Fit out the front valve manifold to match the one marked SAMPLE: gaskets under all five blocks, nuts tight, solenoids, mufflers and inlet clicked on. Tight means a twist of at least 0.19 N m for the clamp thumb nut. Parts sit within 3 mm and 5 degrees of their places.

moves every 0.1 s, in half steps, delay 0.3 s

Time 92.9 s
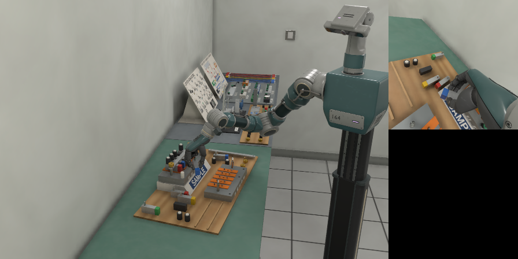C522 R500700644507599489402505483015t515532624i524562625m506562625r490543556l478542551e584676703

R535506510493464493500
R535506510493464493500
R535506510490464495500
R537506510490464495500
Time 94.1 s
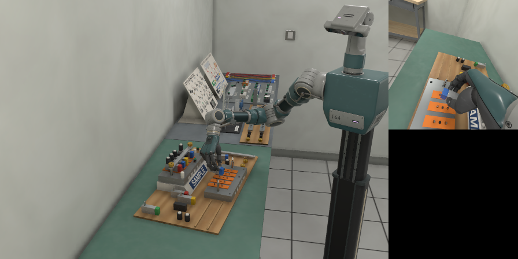C522 R523705650529595486447504415015t515532624i524562625m506562625r490543556l478542551e593670714

R512532501496490498500
R506532499
R502520498
R502506500
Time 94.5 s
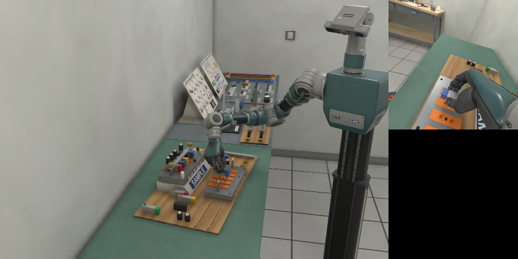C522 R529709652534593487463500407015t516532624i524562625m506562624r490543556l478542551e593670714

hold
hold
hold
hold
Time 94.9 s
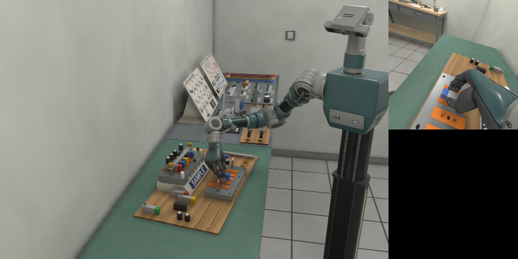C522 R529714652535593486465500406015t516532624i524562625m506562624r490543556l478542551e594672712

hold
R504500500500496502500
R506502503498494504500
R506506503498494502500
R504506502500498500500t501518494i498491497m500492497
R502506500
R502508498
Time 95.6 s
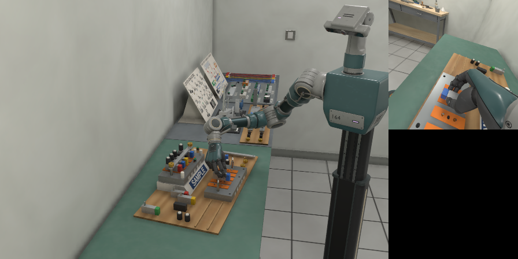C522 R529714652534593486467498406015t516532624i524562625m506562624r490543556l478542551e594672713

R502508498
R502508498
R502508498
R502506498
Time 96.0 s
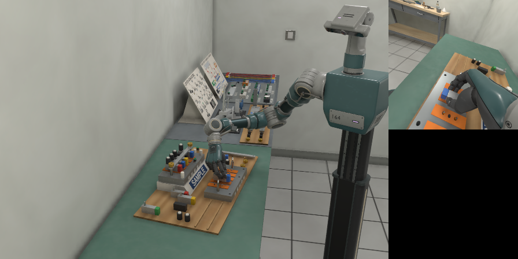C522 R530716653534593487468498405015t515532624i523562625m506562625r490543556l478542551e594672712

hold
hold
Rt501509498i499495499m500496499
Rt501500500i500499500m500499500
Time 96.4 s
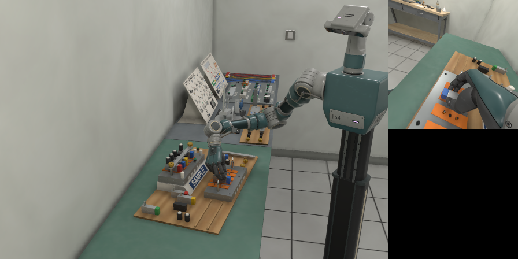C522 R530717653534593487468498405015t515532624i523562625m506562625r490543556l478542551e594672712

Rt500499500i500501500m500501500
R502502500t500499500i500502500m500502500
Rt500499500i500503500m500503500
Rt500498500
hold
Rt500498500i500501500m500501500r500498502l500499502
Ri500501500m500501500r500499503l500499503
